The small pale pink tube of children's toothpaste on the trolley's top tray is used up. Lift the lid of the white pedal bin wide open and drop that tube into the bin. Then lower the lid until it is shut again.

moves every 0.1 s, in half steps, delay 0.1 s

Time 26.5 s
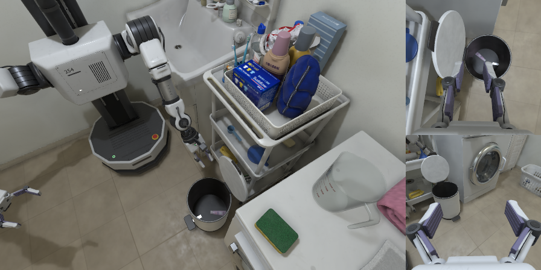C557 R343672290596525484486490401096e256603343 L492698346543582462422513439032e443593409

L576518523488492483500
L589524528486492479500
L591528529486492479500
L575526524489492483500
L550516516491494488500
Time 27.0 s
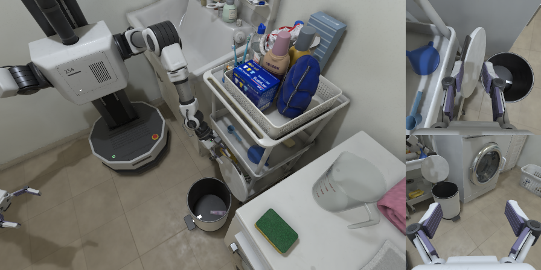C557 R343672290596525484486490401096e256603343 L512704352557571457428518433032e457599413

L524506508
hold
hold
L509508497
L517520489502500499496
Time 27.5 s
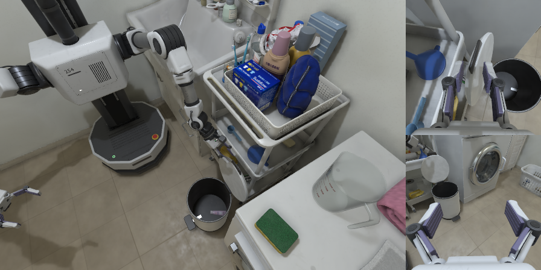C557 R343672290596525484486490401096e256603343 L516705353560567457430519431032e461603414

L526528484
L526530482499500498493
L524526485
L519522487499500498500
L495512487502502495500
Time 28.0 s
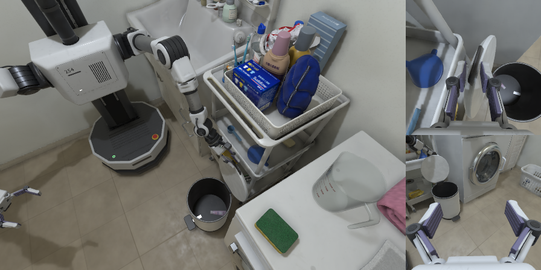C557 R343672290596525484486490401096e256603343 L522712349561567457430520431023e463611412

L468504482505508492496
L438502469509512484500
L419506459512516479500
L406516453515518477500
L405522454515518477497
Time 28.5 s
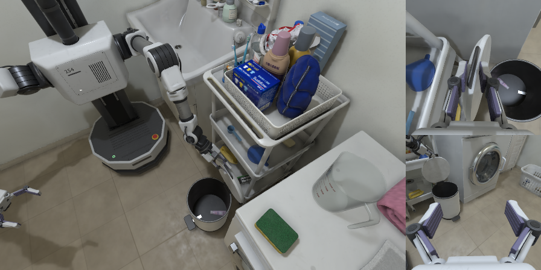C557 R343672290596525484486490401096e256603343 L510714341565563456427533440019e455614404

L403534454516520475500
L407540455516520475500
L410550456516522475500
L415554458514522474500
L421562463514524474500
